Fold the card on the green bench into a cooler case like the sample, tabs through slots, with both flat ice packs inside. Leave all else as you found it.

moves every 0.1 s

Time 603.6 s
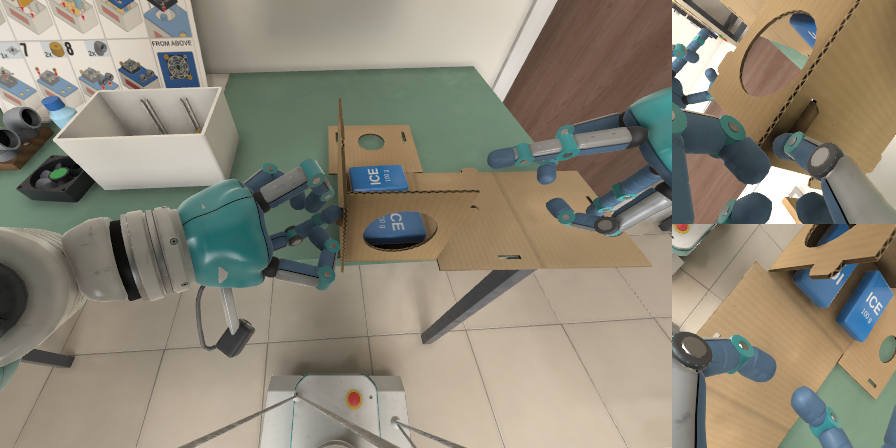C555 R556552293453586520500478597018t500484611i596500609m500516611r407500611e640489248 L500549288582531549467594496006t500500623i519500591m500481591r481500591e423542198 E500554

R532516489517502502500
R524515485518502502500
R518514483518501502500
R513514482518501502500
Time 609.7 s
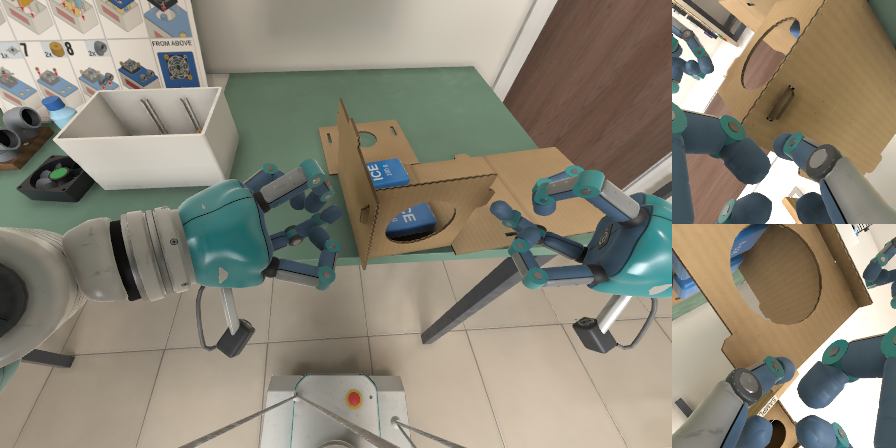C555 R541549289420518557473404491006t500500623i519500591m500519591r481500591e631516208 L500549288581531549467594496006t500500624i519500591m500481591r481500591e423542198 E500554

hold
hold
hold
R503501500498497500500
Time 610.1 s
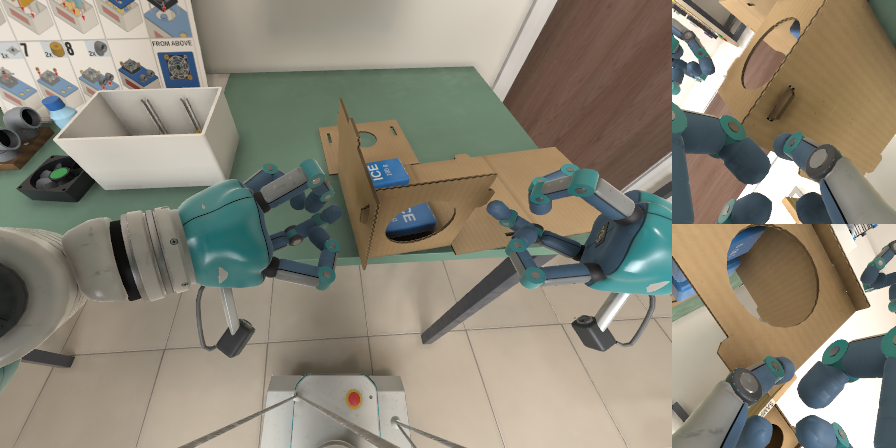C555 R541549289419519555472404492006t500500623i519500591m500519591r481500591e632515211 L500549288581531549467594496006t500500624i519500591m500481591r481500591e423542198 E500554

R506503502496494500500
R510505504495491499500
R512507505493489499500
R514509505492487499500
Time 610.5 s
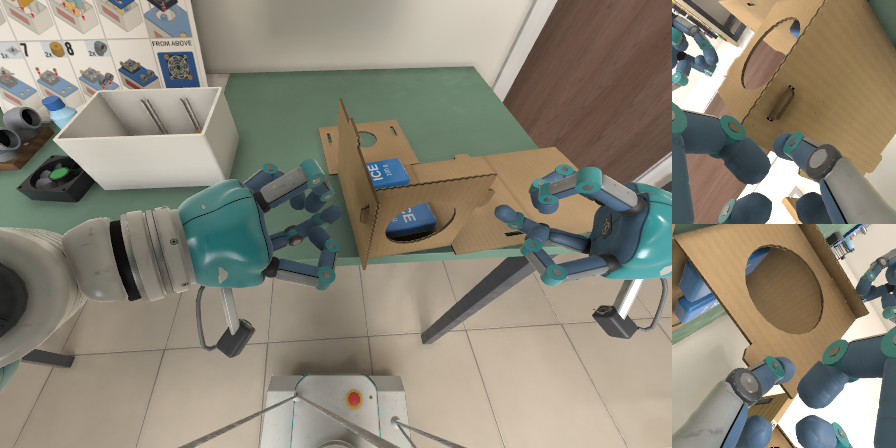C555 R545553290412524541472404496006t500500623i519500591m500519591r481500591e636509219 L500549288581531549467594496006t500500624i519500591m500481591r481500591e423542198 E500554

R514510506491485499500e505488529
R511510508490485499500e501492532
R508510511490485499500e497495535
R503510514491485499500e492499538
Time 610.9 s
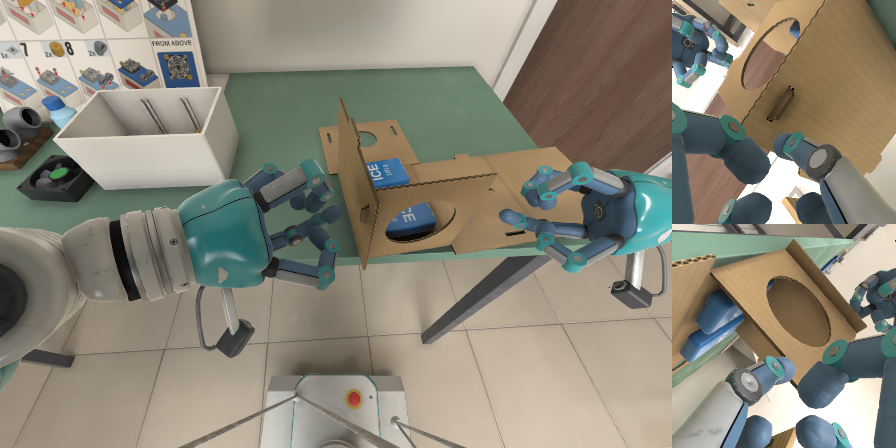C555 R549558294406529516471404504006t500500623i519500591m500519591r481500591e637505233 L500549288581531549467594496006t500500624i519500591m500481591r481500591e423542198 E500554

R499511517491486499500e486503540
R497511518491486499500
R494510516491486499500
R487508510493489499500
